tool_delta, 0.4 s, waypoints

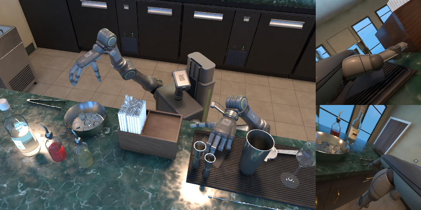R -368 789 987, -14 97 -21, -81 -24 -53, 114, tips 18 -13 147, 25 124 148, 5 125 149, -15 125 145, -33 123 122. L 225 853 591, -30 81 -50, 42 58 70, 40, tips 135 -34 76, 26 -92 150, 5 -93 150, -12 -48 80, -25 -46 72. Camera 1958, 0 70 72, 100 0 0

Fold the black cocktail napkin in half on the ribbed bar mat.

R500500499 L497526483499500500496t499500500i500502500m500504499r500500501l500500500
